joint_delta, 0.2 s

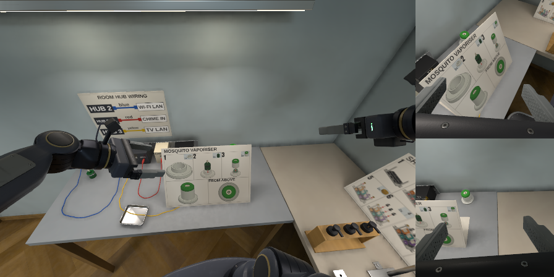R joints 29 -29 -14 94 14 65 132, 291 -468 507, 75 -5 -66, -8 -100 -2, 110. L joints -16 0 -5 109 32 51 99, 412 61 398, 27 -74 -62, -95 -32 -4, 110. Torso joints 546. Base. Camera 52 -22 768, 73 -19 -66, -25 -97 0

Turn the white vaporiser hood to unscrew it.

R501500502500500500501500 L500500500499500501500500 B501502505
